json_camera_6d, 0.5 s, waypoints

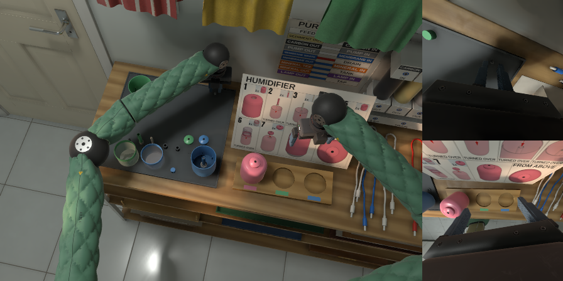R 306 1 1215, 0 39 92, 100 -7 3, 104. L 16 -195 1480, 0 39 92, 100 6 -2, 21. Base. Camera 1330, 0 -39 -92
{"right": {"position": [0.306, 0.001, 1.215], "rotation": [-0.076, -0.918, 0.388, 0.997, -0.069, 0.032], "gripper": 0.104}, "left": {"position": [0.016, -0.195, 1.480], "rotation": [0.060, -0.917, 0.394, 0.998, 0.057, -0.020], "gripper": 0.021}, "base": [0.000, 0.000, 0.000]}

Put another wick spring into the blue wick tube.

{"right": {"position": [0.306, 0.001, 1.215], "rotation": [-0.076, -0.918, 0.389, 0.997, -0.069, 0.032], "gripper": 0.104}, "left": {"position": [0.016, -0.186, 1.501], "rotation": [0.060, -0.917, 0.394, 0.998, 0.057, -0.020], "gripper": 0.021}, "base": [0.000, 0.000, 0.000]}
